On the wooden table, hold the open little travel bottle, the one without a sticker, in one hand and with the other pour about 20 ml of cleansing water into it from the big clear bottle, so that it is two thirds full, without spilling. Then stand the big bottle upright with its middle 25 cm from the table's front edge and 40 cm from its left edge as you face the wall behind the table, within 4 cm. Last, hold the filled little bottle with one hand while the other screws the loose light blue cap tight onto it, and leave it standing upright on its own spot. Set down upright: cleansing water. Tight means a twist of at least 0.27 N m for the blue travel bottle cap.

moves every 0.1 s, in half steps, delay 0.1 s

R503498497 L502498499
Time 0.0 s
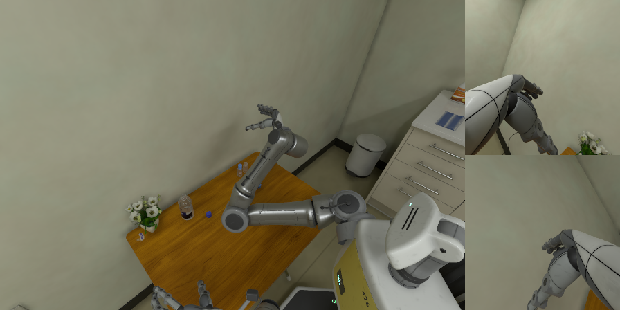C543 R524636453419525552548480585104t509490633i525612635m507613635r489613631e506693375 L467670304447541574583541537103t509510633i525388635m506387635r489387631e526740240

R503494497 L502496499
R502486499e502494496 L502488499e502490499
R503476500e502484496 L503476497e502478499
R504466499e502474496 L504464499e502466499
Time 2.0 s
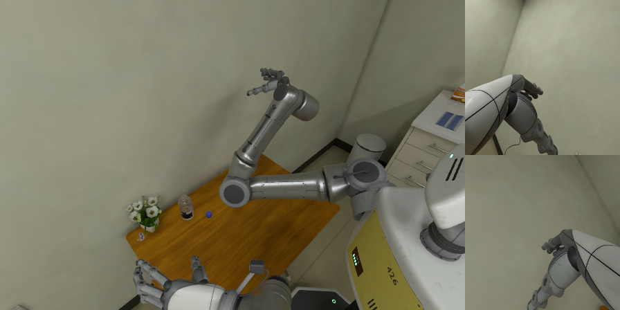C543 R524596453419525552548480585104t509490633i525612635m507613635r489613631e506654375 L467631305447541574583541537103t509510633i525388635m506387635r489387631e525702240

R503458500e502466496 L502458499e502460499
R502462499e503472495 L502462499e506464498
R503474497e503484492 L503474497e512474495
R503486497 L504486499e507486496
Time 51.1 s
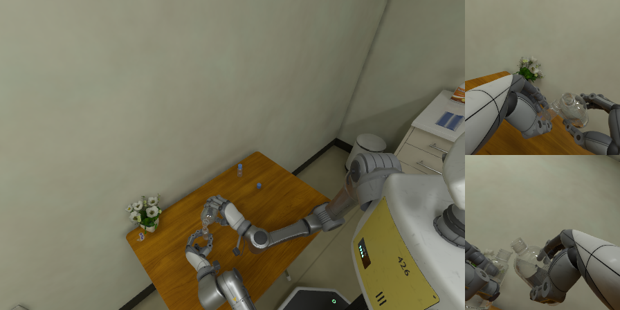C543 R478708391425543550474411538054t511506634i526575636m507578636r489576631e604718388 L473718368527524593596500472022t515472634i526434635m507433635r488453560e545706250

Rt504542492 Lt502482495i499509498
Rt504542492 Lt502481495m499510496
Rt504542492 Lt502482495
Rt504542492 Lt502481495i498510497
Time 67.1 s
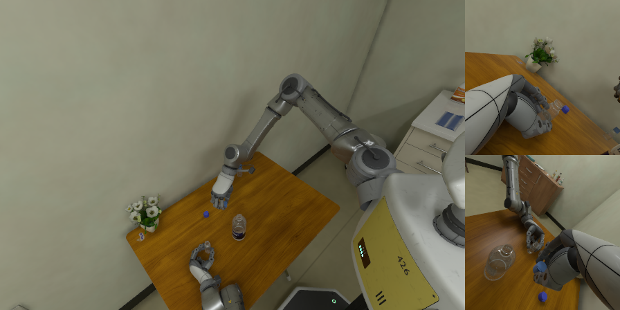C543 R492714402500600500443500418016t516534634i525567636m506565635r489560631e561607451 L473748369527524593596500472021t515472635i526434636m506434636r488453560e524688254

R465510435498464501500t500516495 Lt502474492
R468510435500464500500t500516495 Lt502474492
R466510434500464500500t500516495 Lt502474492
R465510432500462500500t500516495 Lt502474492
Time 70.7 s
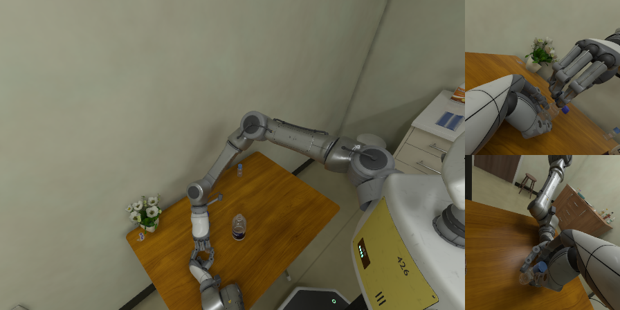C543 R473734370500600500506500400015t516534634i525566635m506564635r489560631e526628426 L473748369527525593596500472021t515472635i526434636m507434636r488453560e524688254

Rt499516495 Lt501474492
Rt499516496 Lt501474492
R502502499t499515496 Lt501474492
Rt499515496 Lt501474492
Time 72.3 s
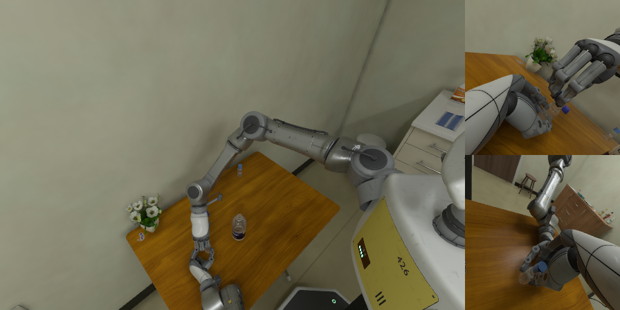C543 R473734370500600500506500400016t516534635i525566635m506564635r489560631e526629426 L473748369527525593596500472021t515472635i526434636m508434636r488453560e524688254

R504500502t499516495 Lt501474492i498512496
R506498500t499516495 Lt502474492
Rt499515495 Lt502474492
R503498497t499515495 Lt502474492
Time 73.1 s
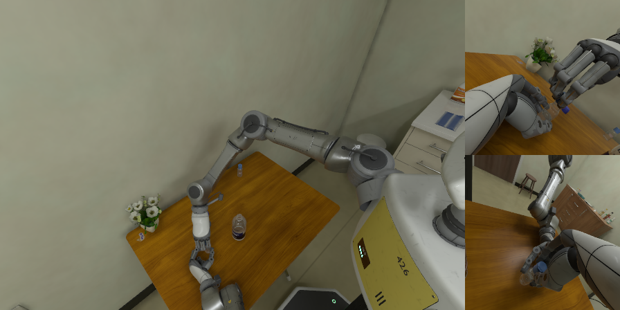C543 R474734369500600500506500400016t516534634i525566635m506564635r489560631e526628427 L473748369527525593596500472021t515472635i526434636m508434636r488453560e524689254

R502504499t499516495 Lt502474492
Rt499516495 Lt502474492
R500500500t499516495 Lt502474492
R500498497t499515495 Lt502474492
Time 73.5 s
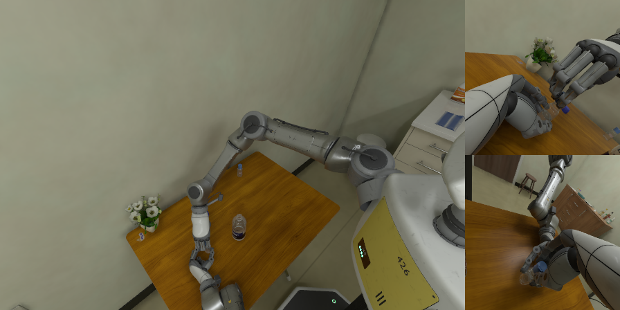C543 R474734369500600500506500400015t516534634i525566636m506564635r489560631e526628426 L473748369527525593596500472021t515472635i526434636m508434636r488453560e524688254

Rt499515495 Lt502474492
R500498494t499516495 Lt502474492
R499496496t499516496 Lt502474492
R499500498t499516496 Lt502474492
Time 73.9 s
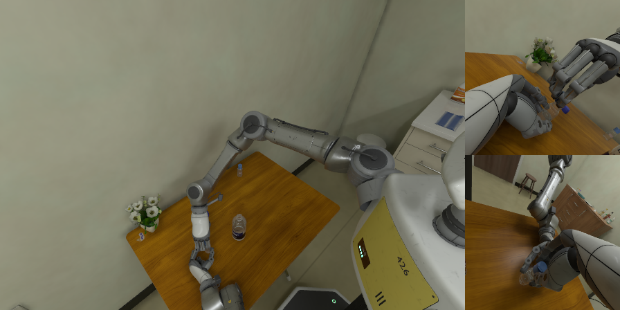C543 R474734369500600500506500400016t516534634i525566635m506564635r489560631e526628426 L473748369527525593596500472021t515472635i526434636m508434636r488453560e524688254

Rt499516495 Lt502474492
R502502499t499516495 Lt502474492
R503502497t499516495 Lt502474492
R504502499t498516495 Lt502474492
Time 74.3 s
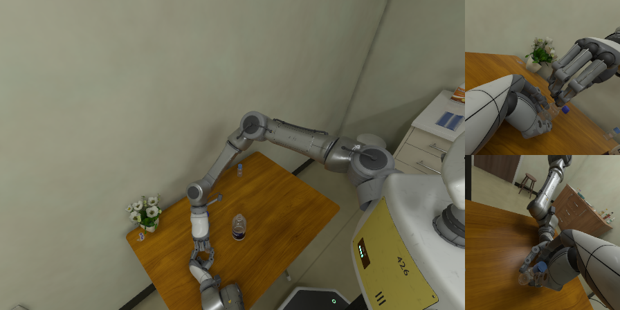C543 R473734369500600500506500400015t516534634i525566635m506564635r489560631e525628426 L473748369527525593596500472021t515472635i526434636m508434636r488453560e524688254

Rt498516495 Lt502474492
R500500500t498516495 Lt502474492
R498498501t498516495 Lt502474492
Rt498515495 Lt502474492
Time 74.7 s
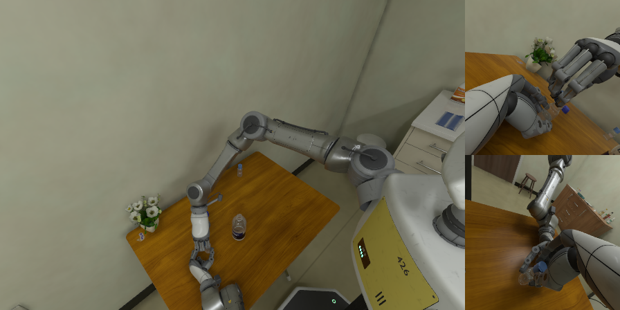C543 R473734369500600500506500400015t516534634i525566636m506564635r489560631e525628426 L473748369527525593596500472021t515472635i526434636m508434636r488453560e524688254

R501496502t498515495 Lt502474492
R504498502t498516495m500497499 Lt502474492
R503500500t498516495 Lt502474492
R502502499t498516495 Lt502474492
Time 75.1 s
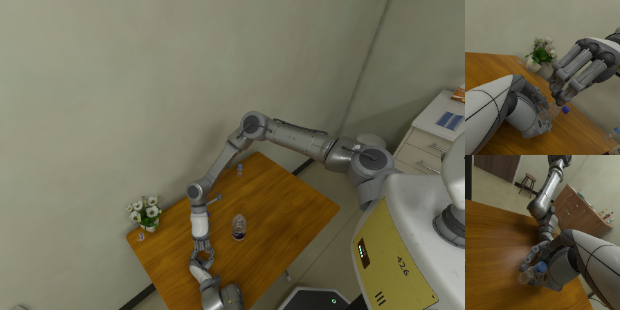C543 R473734370500600500506500400016t516534634i525566635m506564635r489560631e526628426 L473748369527525593596500472021t515472635i526434636m508434636r488453560e524688254

R500502497t498516496 Lt503474492
R502502499t498516496 Lt503474492
R502502499t498516496 Lt503474492
R503502497t498516495 Lt503474492
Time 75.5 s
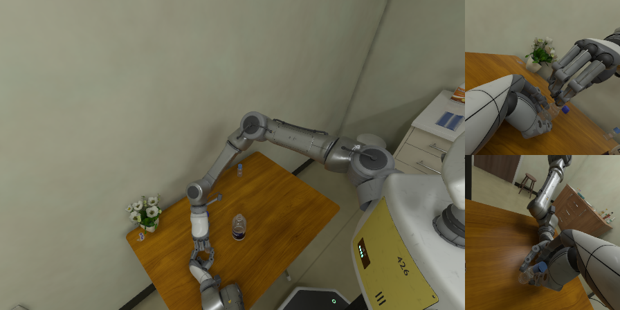C543 R473734370500600500506500400016t516534634i525566635m506565635r489560631e526629426 L473748369527525593596500472021t515472635i526434636m508434636r488453560e524688254

R503504497t498516495 Lt503474492
Rt498516495 Lt503474492
R503504497t498515495m500496498 Lt503474492
Rt498515495 Lt503474492
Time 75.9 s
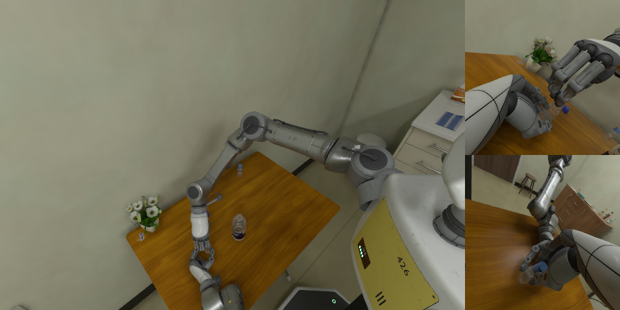C543 R473735370500600500506500400016t516534634i525566635m506565636r489560631e526629426 L473748369527525593596500472021t515472635i526434636m508434636r488453560e524688254

R502504499t498516495 Lt503474492
Rt498516496 Lt503474492
Rt498516496 Lt503474492
R503502497499498498500t498516496 Lt503474492
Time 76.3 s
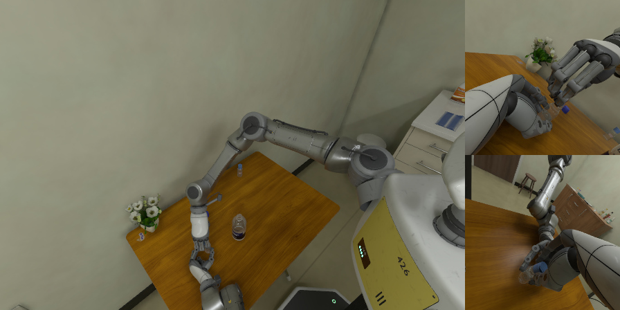C543 R473735370500600500506500400016t516533634i525566635m506564635r489560631e525629426 L473748369527525593596500472021t515472635i526434636m508434636r488453560e524688254

Rt498516495 Lt503474492
R502500499t498516495 Lt503474492
Rt498516495 Lt503474492
Rt498516495 Lt503474492
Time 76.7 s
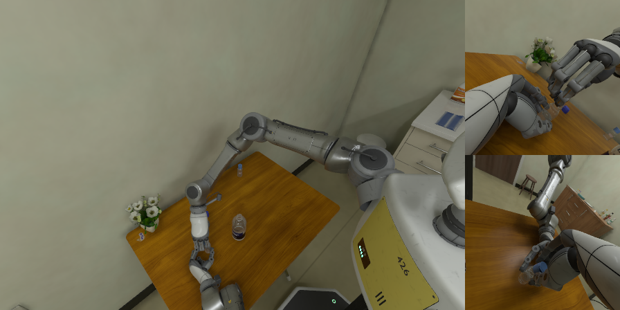C543 R473734370501600499507499400016t516534634i525566635m506564635r489560631e525629426 L473748369527525593596500472021t515472635i526434636m508434636r488453560e524688254

R503498497t498516495 Lt503474492
R504498499t498516495 Lt503474492
Rt498516495 Lt503474492
R503496497t498516495 Lt503474492
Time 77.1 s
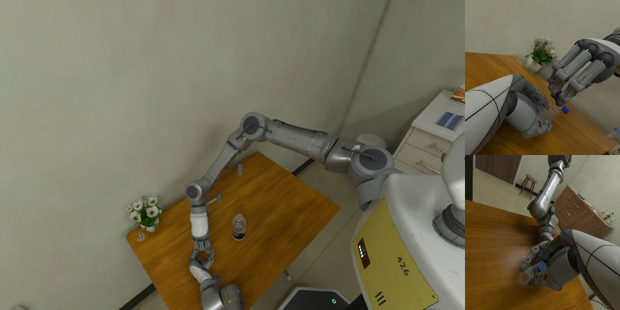C543 R473734370501600499507499400016t516534634i525566635m506564635r489560631e525629426 L473748369527525593596500472021t515472635i526434636m508434636r488453560e524688254

R502498496t498516495 Lt503474492
R502502496t498516495 Lt503474492
Rt498516495 Lt503474492
R502502499t498516495 Lt503474492
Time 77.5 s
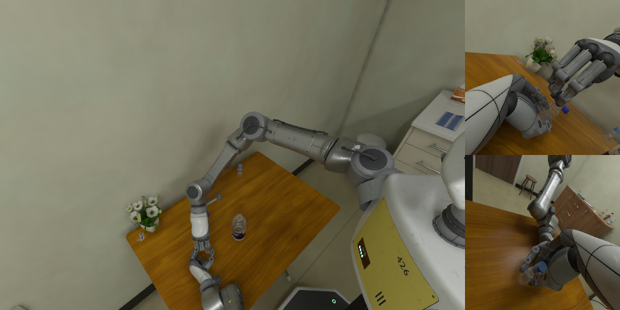C543 R473734370501600499507499400016t516534634i525566635m506564635r489560631e525629426 L473748369527525593596500472021t515472635i526434636m508434636r488453560e524688254

Rt498516495 Lt504474492
Rt498515495 Lt504474492
R502498496t498515495 Lt504474492
R500498494t498515495 Lt504474492
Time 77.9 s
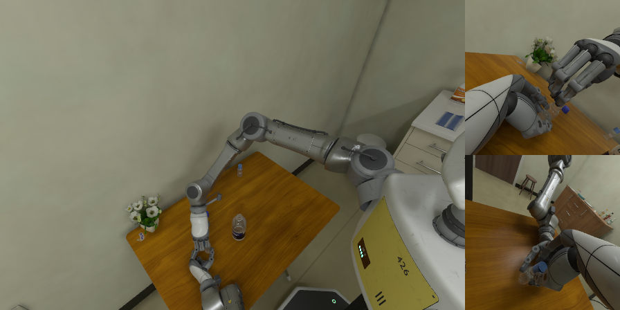C543 R473734370501600499507499400016t516534634i525566635m506564635r489560631e525629426 L473748369527525593596500472021t515472635i526434636m508434636r488453560e524688254

Rt498516496m500497499 Lt504474492
R497496500t498516496 Lt504474492
R498498501t498516496 Lt504474492
R502502499t498516495
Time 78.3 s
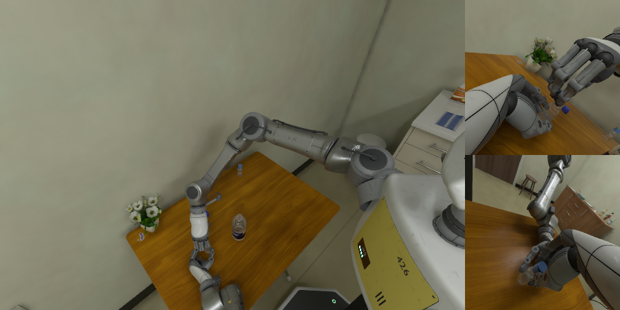C543 R472734369501600499507499400016t516533634i525566635m506564635r489560631e525629425 L473748369527525593596500472021t515472635i526434636m508434636r488453560e524688254

Rt497516495
R502502496t497516495
R503502497t497516495
Rt497516495
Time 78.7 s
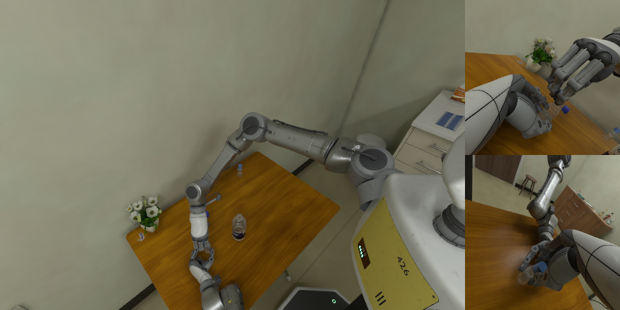C543 R472734369501600499507499400016t516534634i525566635m506565635r489560631e525629425 L473748369527525593596500472021t515472635i526434636m508434636r488453560e524688254

R503498503t497516495
Rt497515495
Rt497515495
R504496502t497515495
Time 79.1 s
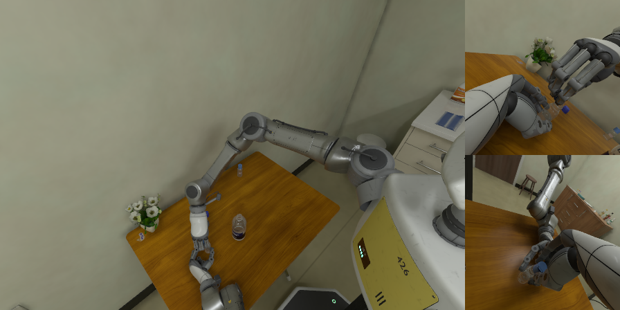C543 R472734370501600499507499400016t516534634i525566635m506565635r489560631e525629426 L473748369527525593596500472021t515472635i526434636m508434636r488453560e524689254

R504498502t497515496
R502502499t497515496
Rt497515496
R503502497t497516495
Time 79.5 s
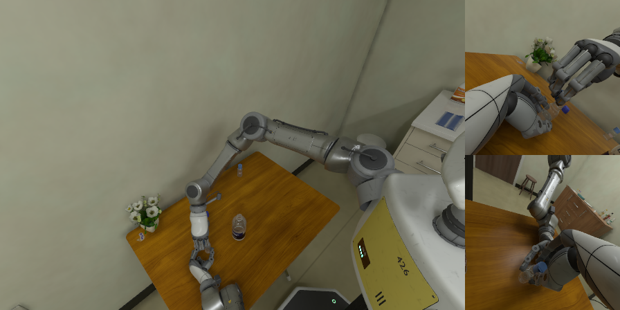C543 R472734370501600499507499400016t516533634i525566635m506564635r489560631e525629426 L473748369527525593596500472021t515472635i526434636m508434636r488453560e524689254

R502502499t497516495
Rt497516495
R506500500t497516495
Rt497516495
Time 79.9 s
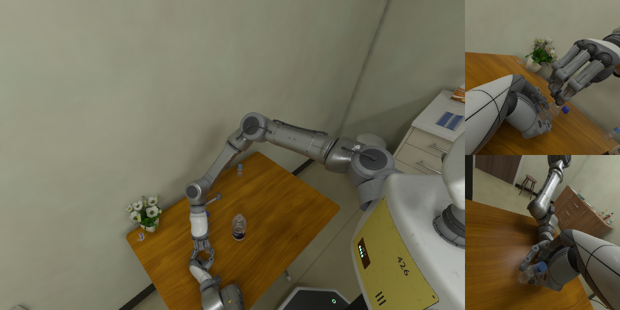C543 R472734370501600499507499400016t516533634i525566635m506564635r489560631e525629426 L473748369527525593596500472021t515472635i526434636m508434636r488453560e524688254

R504498499t497516495
R506496498t497516495
R506498498t497516495
R503502497t497516495
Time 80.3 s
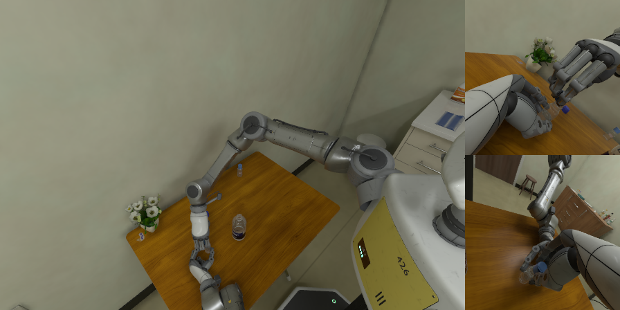C543 R473734370501600499507499400016t516533634i525566635m506564635r489560631e526629426 L473748369527525593596500472021t515472635i526434636m508434636r488453560e524689254

R500502497t497516495
R500504497t497516495
R502504499t497516495
R503502500t497516495
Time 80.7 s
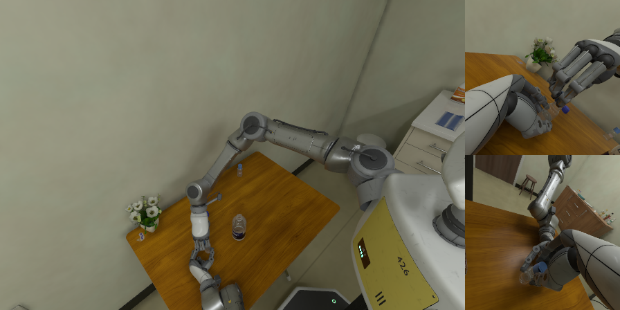C543 R473735370501600499507499400016t516533634i525566635m506564635r489560631e526629426 L473748369527525593596500472021t515472635i526434636m508434636r488453560e524688254

R503504500t497516495
Rt497516495
Rt497516495
R502502499t497515495
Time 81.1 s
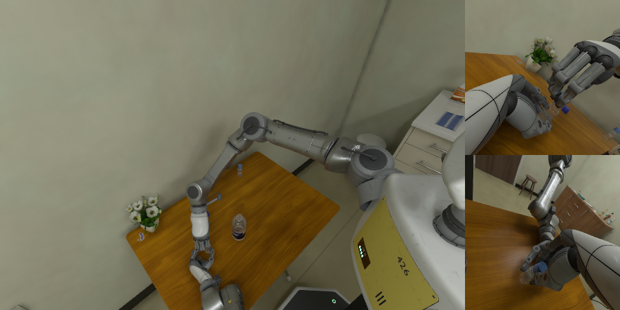C543 R473735370501600499507499400016t516533634i525566635m506564635r489560631e526630426 L473748369527525593596500472021t515472635i526434636m508434636r488453560e524688254

R502502499t497515496 Lt503474492i497514495
R502502499t497515496 Lt503474492
R502502499499500498500t497515496 Lt503474492
Rt497515495 Lt503474492
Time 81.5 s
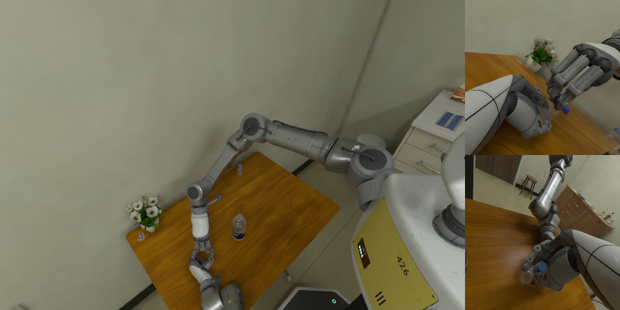C543 R473736370501600499507499400016t516534634i525566636m506564635r489560631e526630426 L473748369527525593596500472021t515471635i526434636m508434636r488453560e524688254

R502504499t497515495 Lt503474492
Rt497515495 Lt503474492
R503504497t497515495 Lt503474492
Rt497515495 Lt503474492
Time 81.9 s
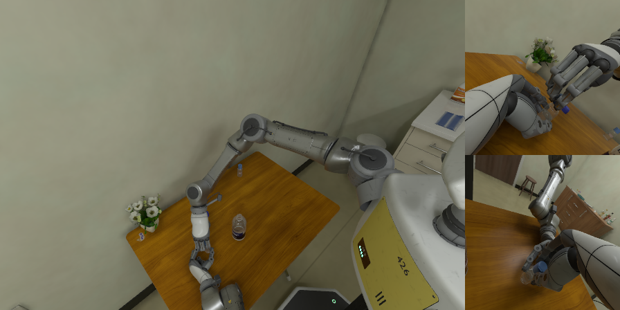C543 R473736370501600498507498400015t516534634i525566636m506564635r489560631e526631426 L473748369527525593596500472021t515471635i526434636m508434636r488453560e524688254

Rt497515495 Lt503474492
Rt497515496 Lt503474492
Rt497515496 Lt503474492
R503502500t497515496 Lt503474492
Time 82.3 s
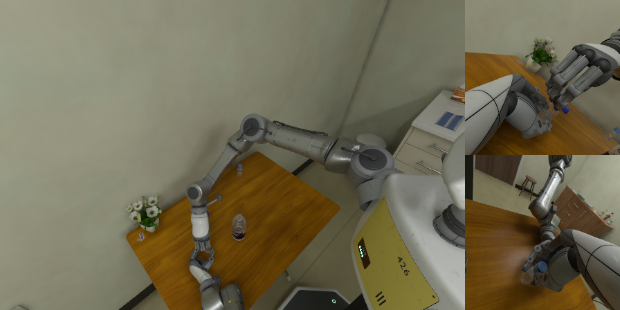C543 R474736370501600498507498400015t516533634i525566635m506564635r489560631e526631426 L473748369527525593596500472021t515471635i526434636m508434636r488453560e524688254

Rt497515496 Lt503474492
Rt497515496 Lt503474492
R502498499t497515496 Lt503474492
Rt496515496 Lt503474492
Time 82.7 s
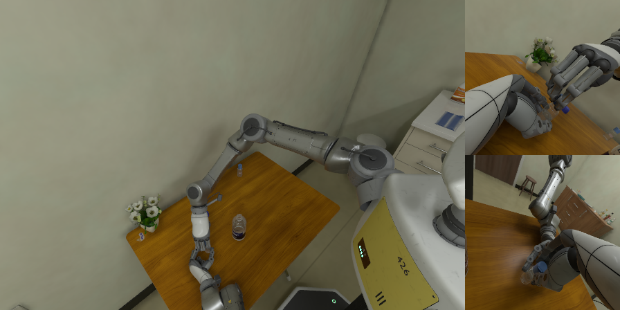C543 R474736370501600498507498400016t516533634i525566635m506564635r489560631e526631426 L473748369527525593596500472021t515472635i526434636m508434636r488453560e524688254

Rt496516495 Lt503474492
Rt496516495 Lt503474492
Rt496516495 Lt503474492
Rt496515495 Lt503474492
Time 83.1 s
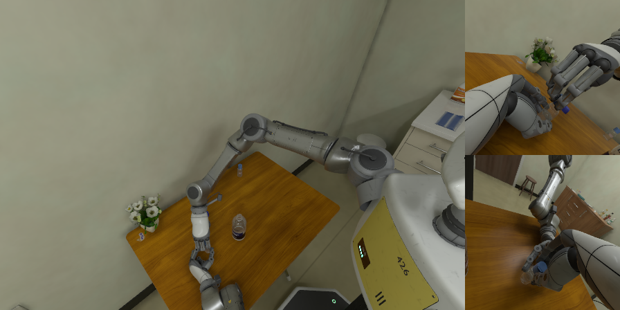C543 R474736370501600498507498400016t516533634i525566635m506564635r489560631e526631426 L473748369527525593596500472021t515472635i526434636m508434636r488453560e524688254

Rt496515495 Lt503474492
Rt496515495 Lt503474492
Rt496515496 Lt503474492
R502500499500514500500t496515496 Lt503474492
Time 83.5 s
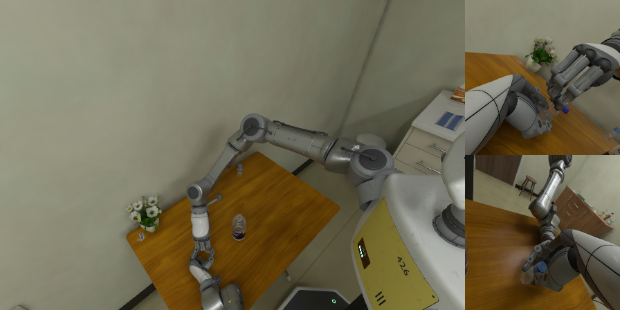C543 R474736370501600498507498400016t516533634i525566635m506564635r489560631e526631426 L473748369527525593596500472021t515472635i526434636m508434636r488453560e524688254

R502500499500534500500t496515496 Lt503474492
R502500499500556500500t496516495 Lt503474492
R502500499501576502500t496516495 Lt503474492
R503500500500588503500t496516495 Lt503474492
